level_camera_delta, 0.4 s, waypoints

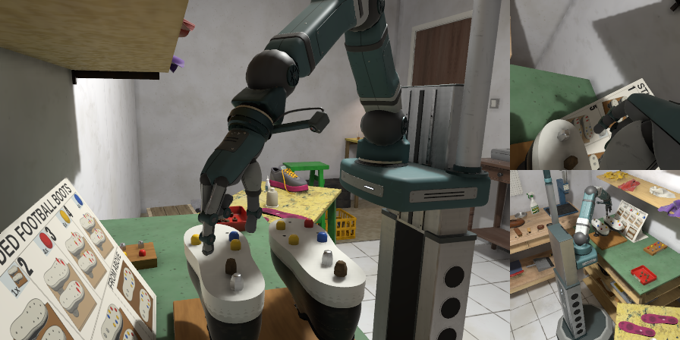R -30 173 455, 0 100 0, -59 0 -81, 47, tips 16 5 122, 16 90 125, 6 44 74. Base. Camera 409, 0 19 98, 100 -1 0

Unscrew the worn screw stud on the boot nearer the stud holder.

R499511500500500500474t501520484i501482482m500500500 B500500500
